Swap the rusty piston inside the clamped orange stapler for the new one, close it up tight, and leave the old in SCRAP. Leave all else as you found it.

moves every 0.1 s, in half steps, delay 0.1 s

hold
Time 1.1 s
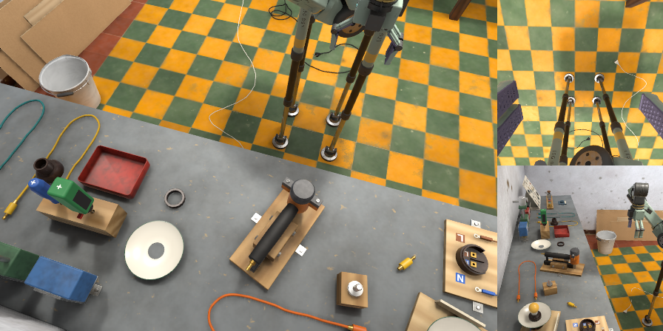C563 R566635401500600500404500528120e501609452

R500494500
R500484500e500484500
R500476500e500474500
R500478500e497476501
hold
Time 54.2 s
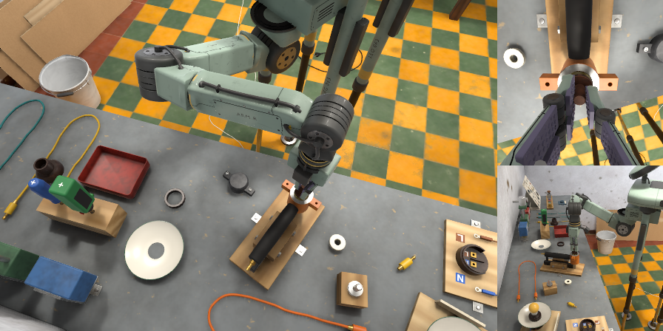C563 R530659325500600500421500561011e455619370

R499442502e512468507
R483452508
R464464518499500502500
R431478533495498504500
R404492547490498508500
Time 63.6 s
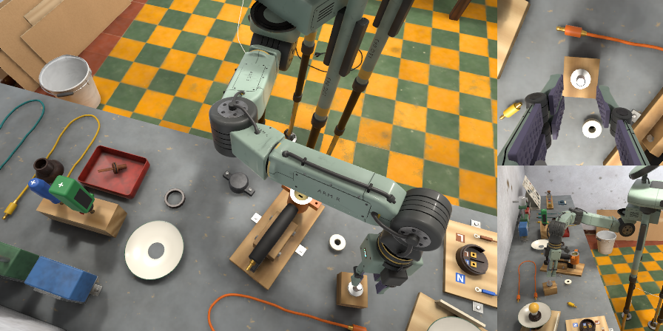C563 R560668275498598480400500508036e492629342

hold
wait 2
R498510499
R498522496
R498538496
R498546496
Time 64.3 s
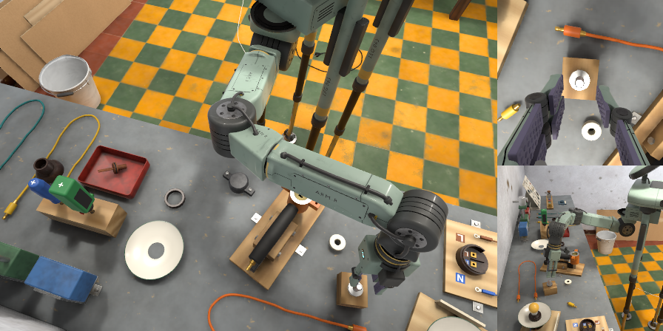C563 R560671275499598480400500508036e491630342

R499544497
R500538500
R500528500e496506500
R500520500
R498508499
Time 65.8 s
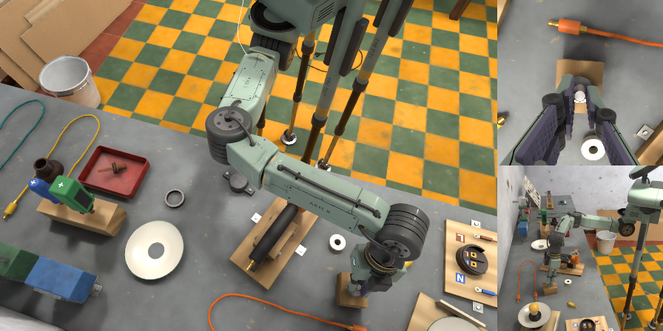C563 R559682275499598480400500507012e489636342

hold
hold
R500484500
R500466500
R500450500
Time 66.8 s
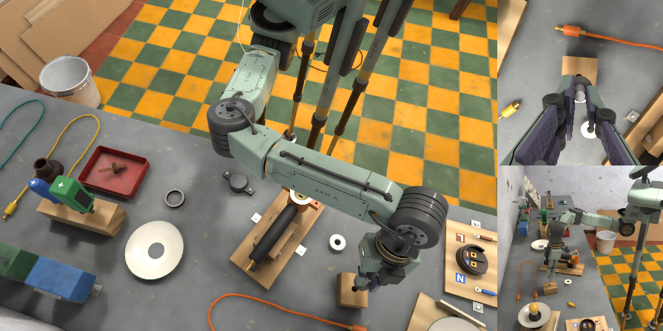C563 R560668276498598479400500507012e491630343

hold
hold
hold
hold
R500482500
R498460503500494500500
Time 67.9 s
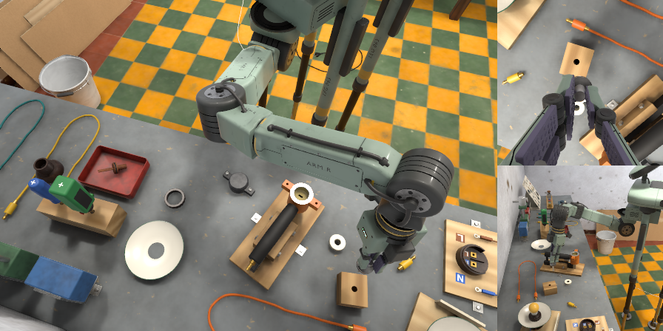C563 R556650284504598479402500480012e485622347

R448478581502428501500e424518533
R446488584502426501500e423510542
R445494586502426501500e424508548
R445498586502426501500e427504554
R445502586502430501500e435508554
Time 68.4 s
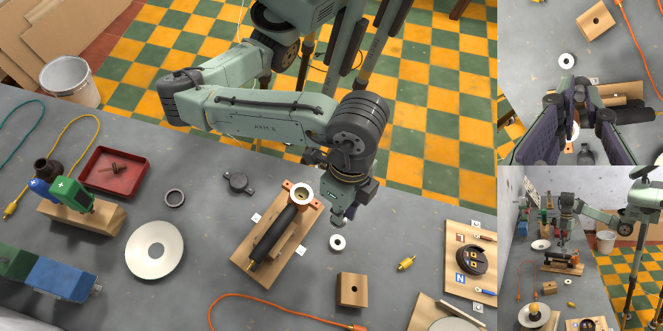C563 R542644305515598485436498424012e464624358

R449508579503444502500e443508552
R457516567503460502500e449502553
R472522546503478499500e464504539
R485524524503490499500e479510520
R496516507e492508505
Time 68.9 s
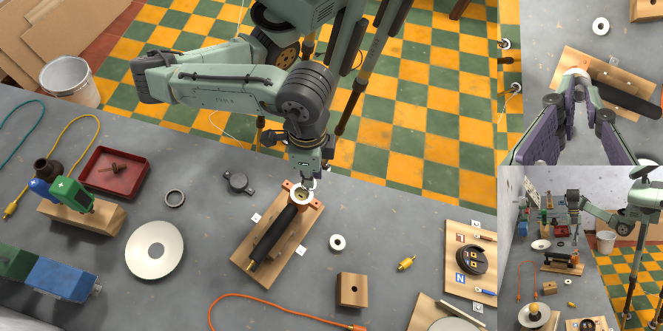C563 R530647324520598493475499403012e450626372

Re498506499
hold
hold
R500510500
R498522499497502501500
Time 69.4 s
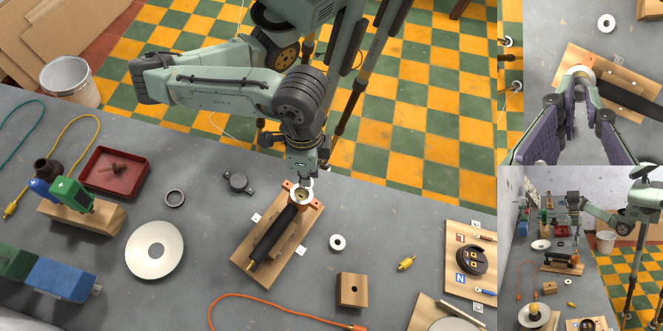C563 R530649325520598495477499403012e449627372

R498528499
R500526500
R500522500
R498518499
R500514500
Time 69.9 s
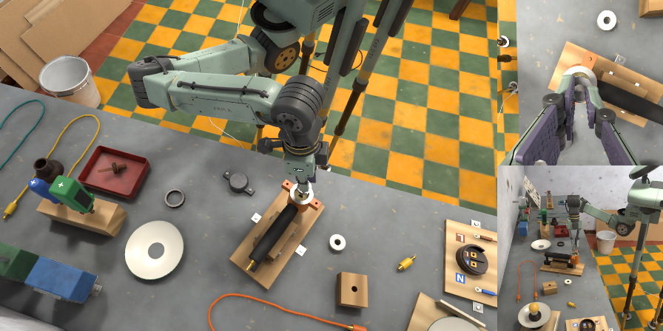C563 R530655325519598493476498403012e447631373

R500512500
R500508500
hold
hold
R500510500e498498503
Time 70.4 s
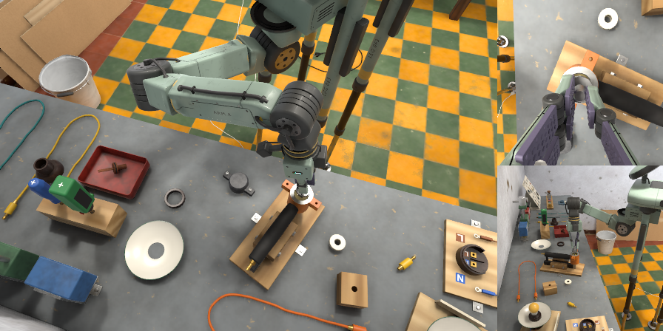C563 R530658325519598493476498403012e447632373

R500520500
R500528500
R500530500
R500526500
R500520500
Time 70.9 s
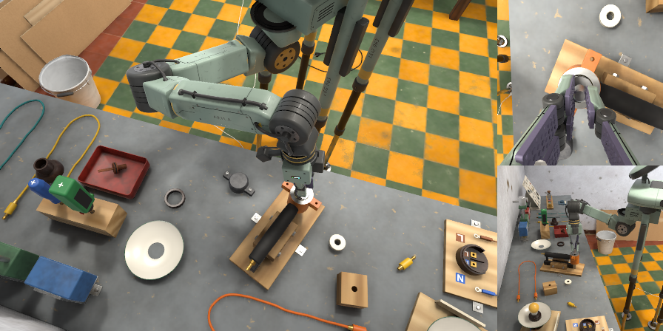C563 R530664325519598493476498403012e445635373

R500512500
R500504500
hold
hold
R500500500500500500522
hold
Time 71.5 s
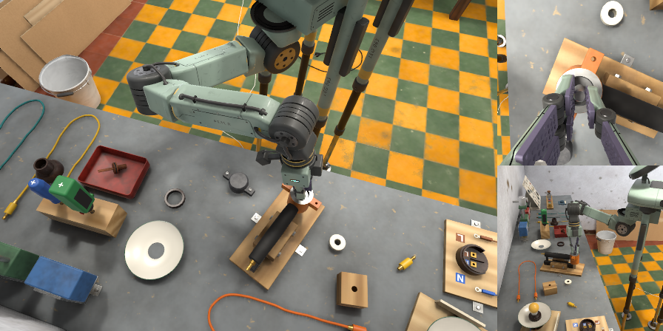C563 R530666325519598493476498403012e445636373

hold
hold
hold
hold
hold
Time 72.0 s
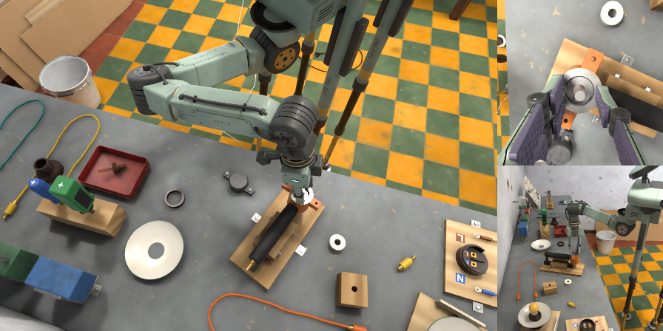C563 R530666325519598493476498403034e445636373

hold
R500490500
R500480500
R500472500
R503470499500502500521
R513470489499508502500e514470492
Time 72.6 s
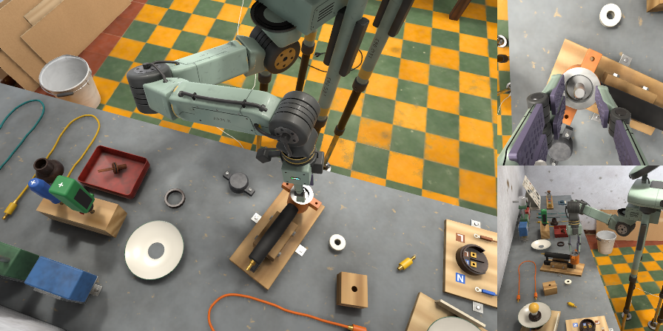C563 R530663325519598493476498403034e446635373

R524476480501520503500e525458485
R535490470502542504500
R538506465504560505500
R538512465504570505500
R536512468504574505500
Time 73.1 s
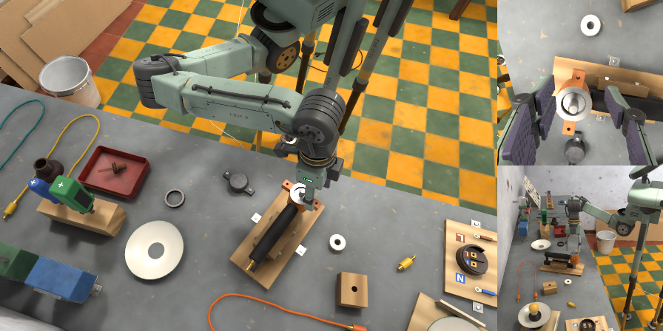C563 R536659319514599490449499414055e453624368

R536514468504574505500e550480465
R535516470505574503500e552490461
R535518470506574501500e551488466
R534520471506574501500e550506460
R533526473506574501500e547516461
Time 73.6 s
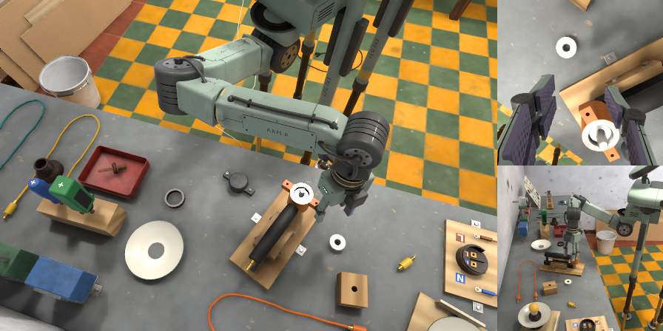C563 R546663310503599490406499466055e467618359

R529534475507574500500e542508469
R524536480507574497500e533500480
R523540481507574497500e529504483
R518548485505568496500e520510486
R513552489505558496500e509514489
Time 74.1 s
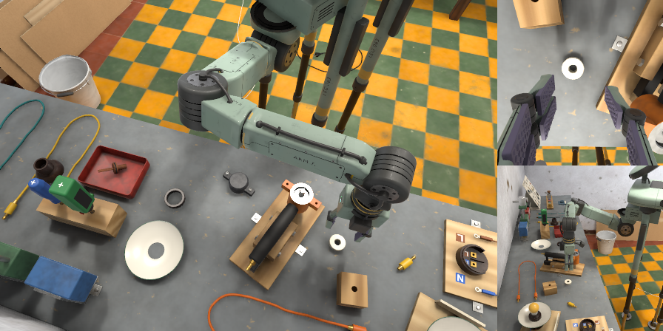C563 R554672304498600497406499535055e478620351

R508546495502538497500
R504534498501520498500
R501518498
R501504498
R500500500
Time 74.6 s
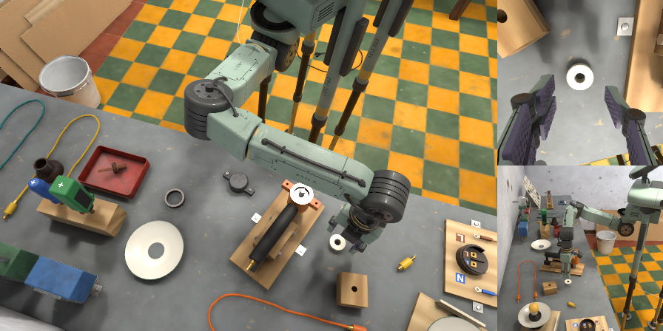C563 R556682302500600500421499562055e479624349

hold
R500502500
R501510503
R500522504
R500536504
R501546503500498500500
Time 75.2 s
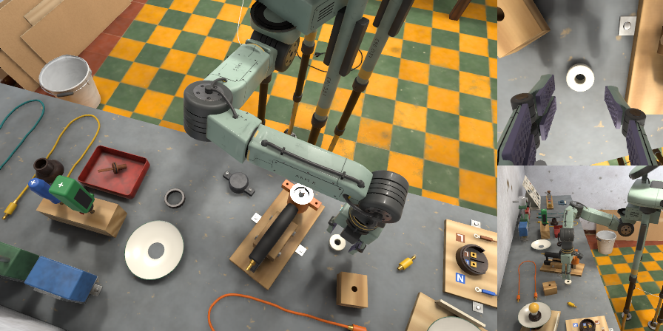C563 R556685302500600500421500562055e478625349

R500548500
R500542500e497514498
R500534500
R500522500
hold
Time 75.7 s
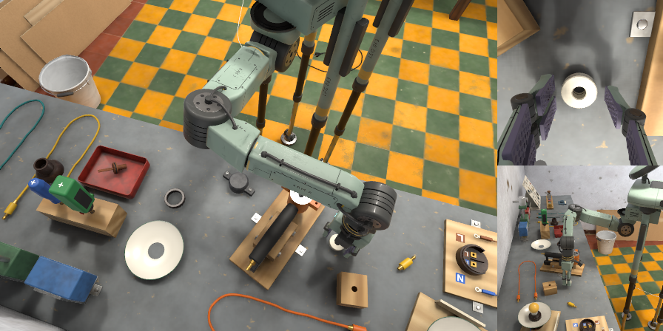C563 R556696303500600500421500561055e478630348

hold
R500500500
R500500500500500500460
R500500500500500500460
R500500500500500500460
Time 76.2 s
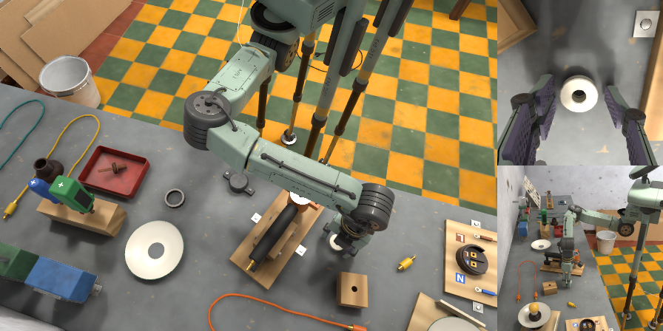C563 R556698303500600500421500561054e478631348

R500500500500500500460
R500500500500500500460
R500500500500500500490
R500500500500500500490
R500500500500500500490
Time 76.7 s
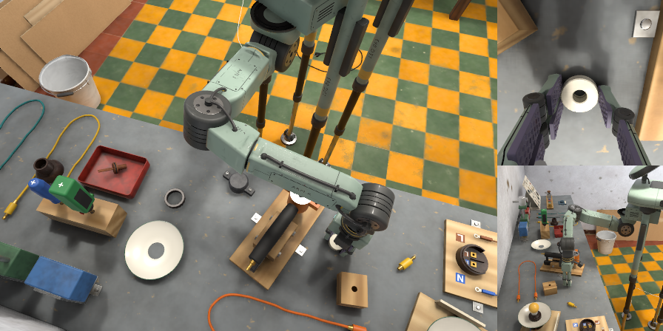C563 R556698303500600500421500561039e478631348

hold
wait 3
R500486500
R500468500
R499442502
R495420504e499460513
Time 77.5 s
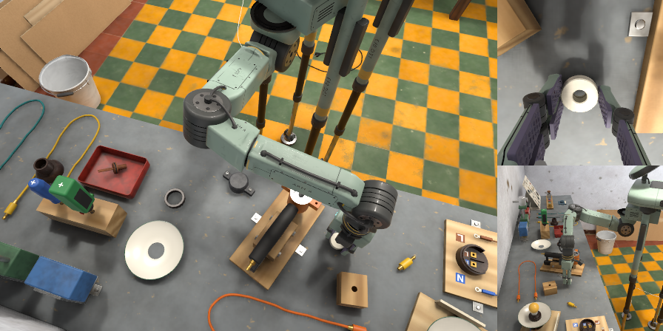C563 R556693303500600500421500561039e478629348

R488402509e494448522
R480394518e488448528
R467398531e473470528
R451410543e458490531
R437434553
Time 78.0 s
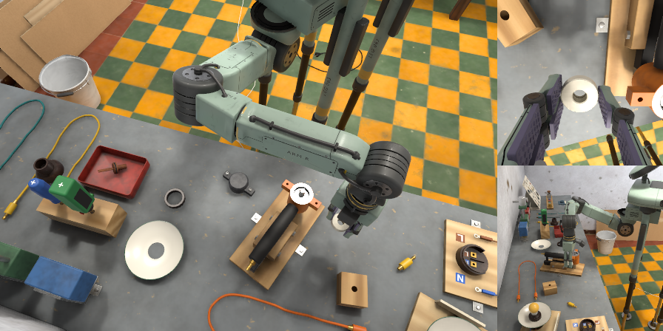C563 R550667308500600499421501561039e474619354

R426452560
R427470563
R435486557
R456504539e454504540
R477516519
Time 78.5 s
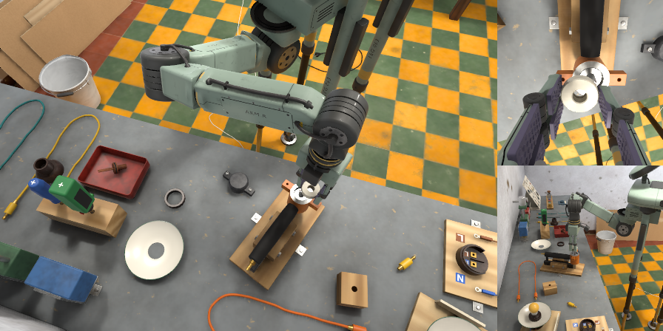C563 R532657323500600499421501561039e458618367

R491516506
hold
hold
hold
R501508503499500497500
R501518503
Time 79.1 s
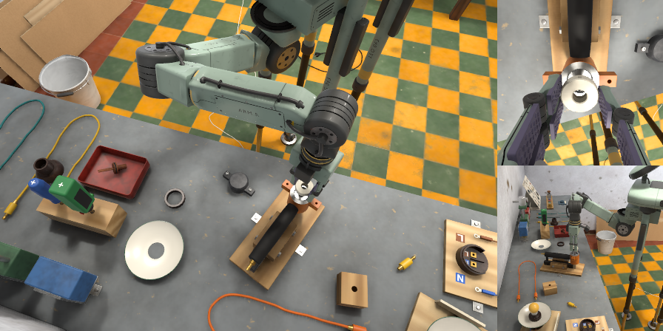C563 R530659325500600500421500561039e455618370

R499528502
R500532500
R500528500
R500522500
R500512500
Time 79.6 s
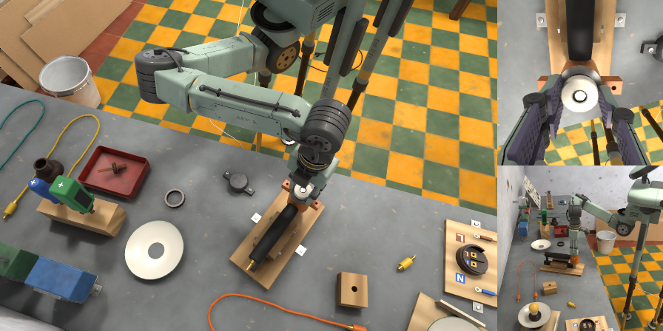C563 R531666325501600500421501561039e453622369

hold
hold
R500502500498500499516
hold
hold
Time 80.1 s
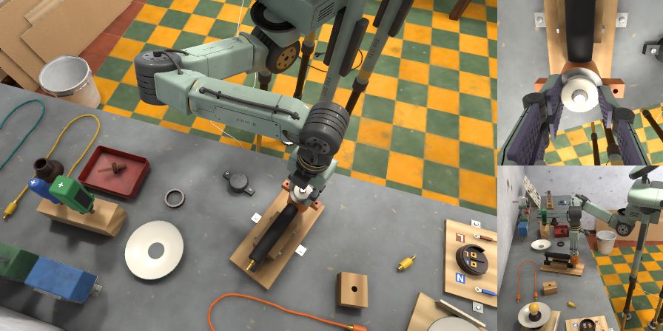C563 R531668325501600499421501561041e453623370

hold
hold
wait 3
R500492500
R500484500
R500478500
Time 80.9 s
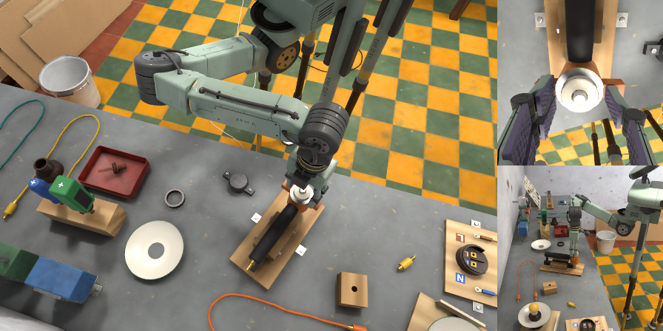C563 R531667325501600499421502561055e453623370

R497474501502500501540
R488472504502500501540
R476478513500500500540
R450494524500502500540e464502544
R432508536500500500540e449512560
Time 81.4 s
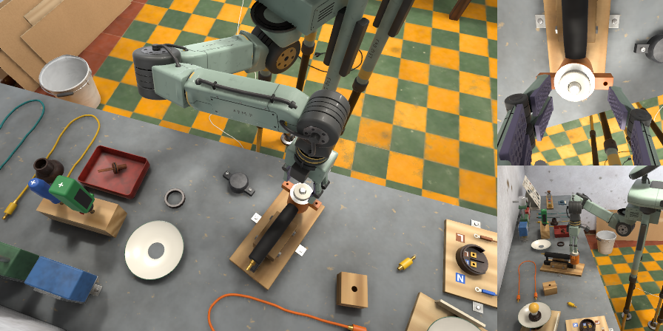C563 R527660327501600499421501561070e450621375

R418520542500500500540
R418526542502500501533
R416532542e448522585
R418540542e455506597
R426552537e463516588
